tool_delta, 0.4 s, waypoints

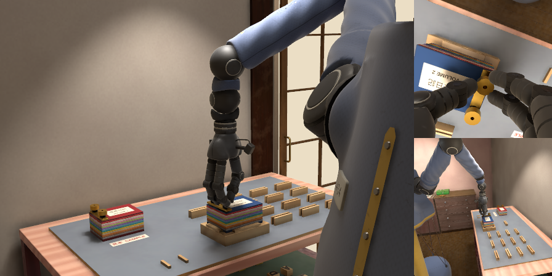R 40 418 1282, -1 100 0, -63 -1 -78, 14, tips 0 -19 176, 15 17 178, -15 17 178. Base. Camera 552, 0 20 98, 100 2 0

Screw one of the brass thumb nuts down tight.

R502500500500500591486t500505498i500496498m500496499 B500500500
